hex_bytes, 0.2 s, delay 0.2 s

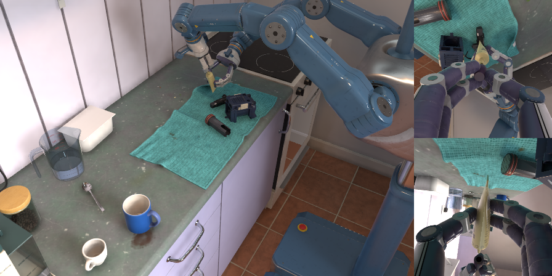R 29 790 1259, -53 46 -71, 84 17 -52, 12, tips 0 -15 145, 12 15 145, -12 14 145. L -2 690 1212, 26 89 38, -47 -23 86, 3, tips 0 10 145, 12 -12 147, -12 -8 146. Camera 1835, 0 65 76, 100 -1 0

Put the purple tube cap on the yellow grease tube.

800800800800800800FFF80080080080080080080080080080380D8357F680D7F8FFF800800800800800800800800800
